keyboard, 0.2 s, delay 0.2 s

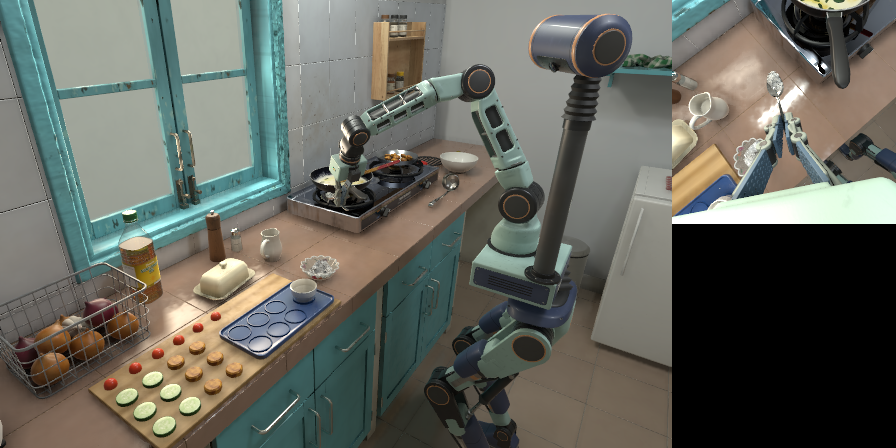R 14 532 1335, -14 90 42, 87 -8 48, 6. Base. Camera 750, 0 42 91, 100 0 0

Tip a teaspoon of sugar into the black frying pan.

> d2 r1 w46 e4 x6
